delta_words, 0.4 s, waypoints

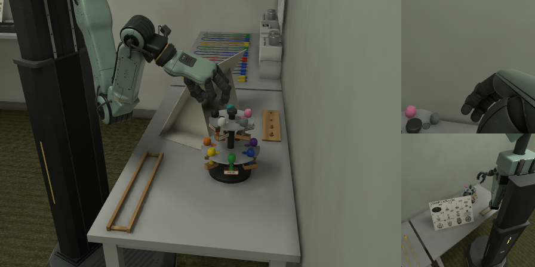R 27 426 1002, 30 92 26, 89 -17 -43, 50, tips 20 22 149, 31 90 150, 8 91 149, -13 49 80. Base. Camera 728, 0 47 88, 100 0 0

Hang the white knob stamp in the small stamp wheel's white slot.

R left 26 up 52 near 32 tipnear 1 ccw 11 tipright 9 open 1t500500500i500500500m500500500r500500499
